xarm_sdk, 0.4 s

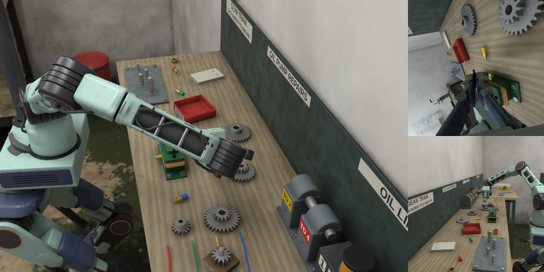R 452 -121 101, -13 86 -50, 8 -49 -87, 4. Base. Camera 387 -1051 814, 6 80 -60, 100 -8 0
arm.set_servo_cartesian([451.6, -120.7, 101.2, -120.0, -0.4, 8.7])
arm.set_gripper_position(25)
base.move(0.0, 0.0, 0.0)

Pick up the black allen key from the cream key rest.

arm.set_servo_cartesian([451.7, -120.1, 97.3, -119.9, -0.4, 8.8])
arm.set_gripper_position(0)
base.move(-0.2, -0.2, 0.0)
